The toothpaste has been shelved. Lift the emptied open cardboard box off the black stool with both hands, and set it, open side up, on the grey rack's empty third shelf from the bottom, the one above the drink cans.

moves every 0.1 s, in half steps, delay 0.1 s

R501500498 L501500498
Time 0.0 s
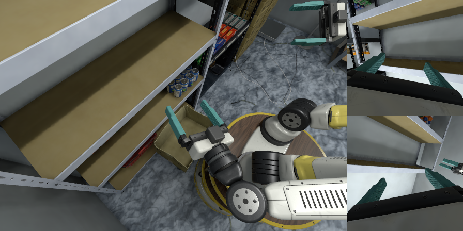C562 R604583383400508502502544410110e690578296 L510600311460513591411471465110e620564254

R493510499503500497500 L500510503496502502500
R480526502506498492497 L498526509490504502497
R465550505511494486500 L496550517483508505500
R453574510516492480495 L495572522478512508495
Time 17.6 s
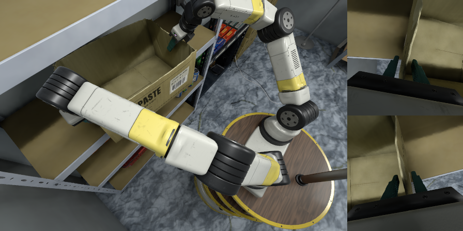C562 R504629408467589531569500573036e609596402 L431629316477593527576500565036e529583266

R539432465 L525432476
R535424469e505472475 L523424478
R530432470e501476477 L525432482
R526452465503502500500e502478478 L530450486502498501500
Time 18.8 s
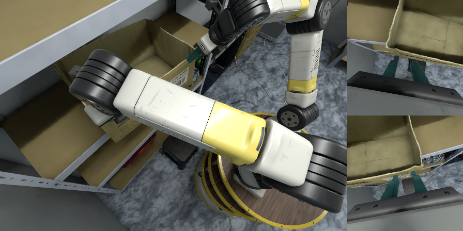C562 R522614369466586537570497572036e618578386 L460615310475592530574498567036e561565261

R508582471503500500500 L531578497
R500584487 L517580501502500501500
R487572503 L502570510
R478554518 L486550520
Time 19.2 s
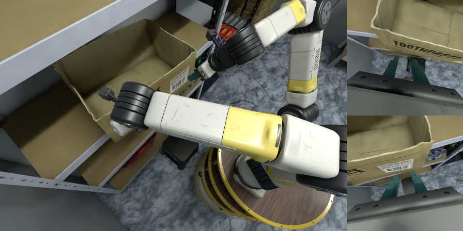C562 R522631363466586539570495571036e615580388 L465632310474591531574498568036e566563262

R470534524e474526520 L476532527
R470516527e476524517 L472516528500498500500
R469504532502498501500e480520515 L472504528
R466500539502496501500 L475498531500496500500
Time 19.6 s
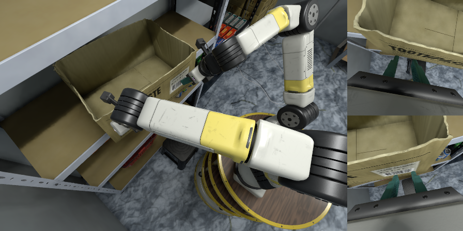C562 R515638369466586538570496571036e611585392 L459638316474591531573497568036e557566261

R465500543500494500500 L474498535
R462498547 L472498537502494501500
R463498545500496503500 L474498535502494501500
R465498543500494503500 L475498534500494500500
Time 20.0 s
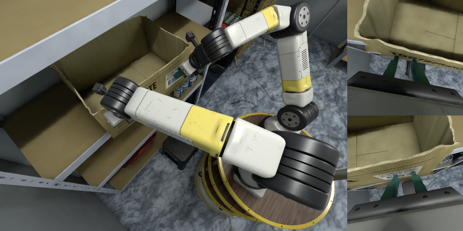C562 R506638378465586537568496574036e607589394 L452638323473591531571497571036e548570262

R466498545500494500500 L475498534
R465498543500494500500 L474498535499496502500
R465498543502494501500 L474498535500494503500
R465498543e474528510 L475496534502494501500
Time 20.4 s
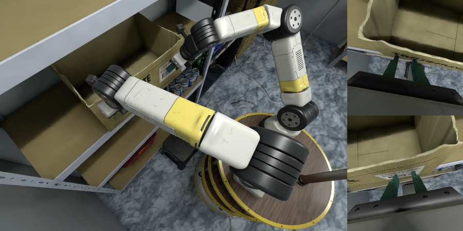C562 R498638388463586536564496577036e604593396 L446638331473592529568497573036e540574267

R467498537502496501500 L476498529502494501500
R471500533500496500500 L480500528
R484498523 L489498520
R495498509500498503500
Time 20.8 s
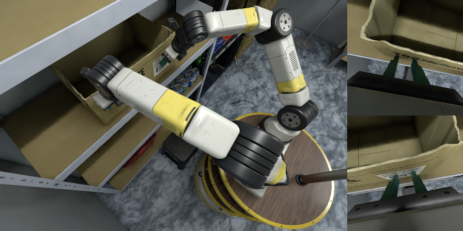C562 R491638396463586535562496578036e599597397 L441638337472592529566497575036e535578271

hold
L503496500500498500500
R503498500 Le491508498
hold
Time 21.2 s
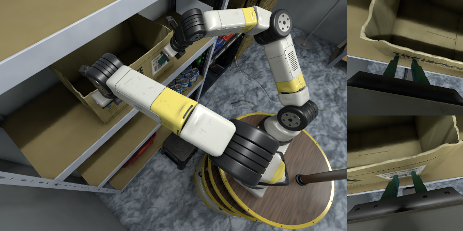C562 R490638397461585535562496579036e600597398 L441638338471592528565497576036e535578270

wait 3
L504498498
R506498499
L504498498
hold
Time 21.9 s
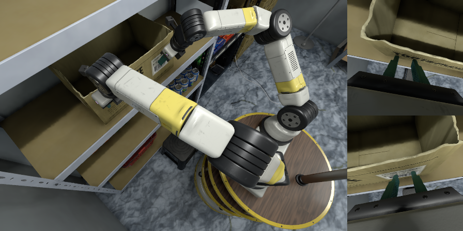C562 R491638397461585535562496579036e600597398 L441638338471591528565497576036e535578270

hold
R519494487500500500511 L520494485500500500510
R537490471500500500532 L538488469500500500531
R559482453 L559480453
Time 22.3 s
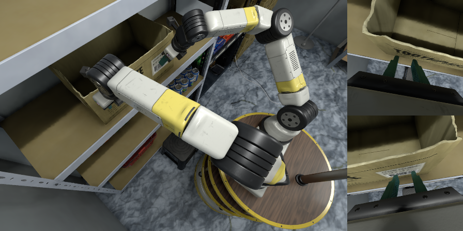C562 R494637393461585535562496579037e603595398 L444637334471591528565497576036e539575268

R571478442500500500540 L572478443500500500540
R575478440498500499528e543470494 L575478440500500500537
R571480444498500499518e538476495 L570480443500500500523
R554486459 L554486456
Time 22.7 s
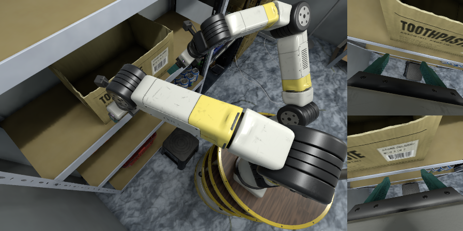C562 R509633381461585535562496579095e613587396 L459633322470591528565497576095e558565263

R536492472 L537490471
R517496485 L517496485
L507498495
hold
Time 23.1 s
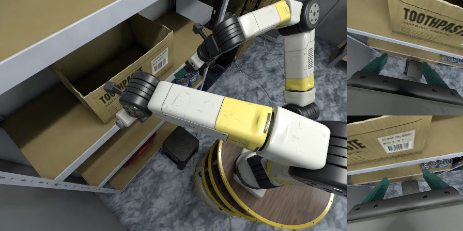C562 R514632377461586534561496579095e616585395 L463632318471591528565497576095e564563263

hold
hold
hold
L503498500
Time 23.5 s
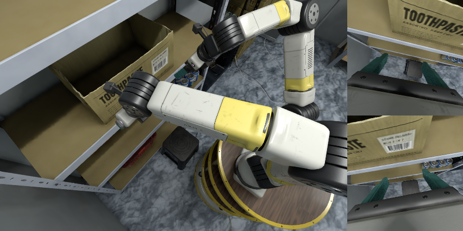C562 R513632377461586534561496579095e616585395 L464632318471591528565497576095e564563263

hold
hold
hold
hold
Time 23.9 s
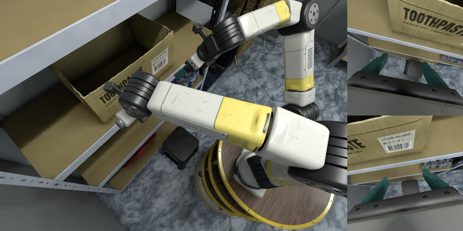C562 R513632377462586534562496579095e616585395 L464632318471591528565497576095e564563263

done
